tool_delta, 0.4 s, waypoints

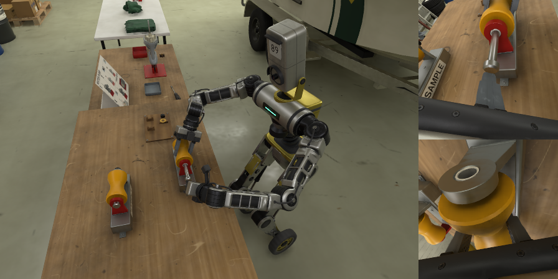R -116 849 878, -28 82 -50, 88 42 19, 52. L -73 845 700, -48 53 70, 84 50 19, 0. Base. Camera 961, 0 65 76, 100 -1 0

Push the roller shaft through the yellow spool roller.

R498499498500499500490 L522500528500500500501
